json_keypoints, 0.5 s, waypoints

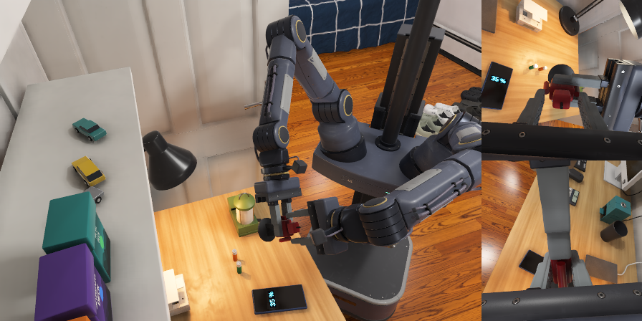R 608 -155 1029, 57 41 -71, 81 -44 40, 23. L 611 -127 1057, -12 -76 -64, -58 -47 66, 48. Camera 1092 22 1707, -65 -38 -66, -46 88 -5
{"right": {"points": [539.1, -203.8, 1114.3, 590.1, -145.4, 1020.1, 625.1, -164.4, 1037.3]}, "left": {"points": [624.9, -36.2, 1133.9, 590.8, -142.9, 1079.1, 630.3, -110.8, 1034.1]}}

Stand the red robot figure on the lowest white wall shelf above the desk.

{"right": {"points": [554.0, -214.3, 1134.1, 614.2, -160.9, 1044.5, 631.4, -170.3, 1053.0]}, "left": {"points": [625.4, -2.1, 1157.5, 592.2, -109.0, 1102.4, 631.4, -76.4, 1057.5]}}
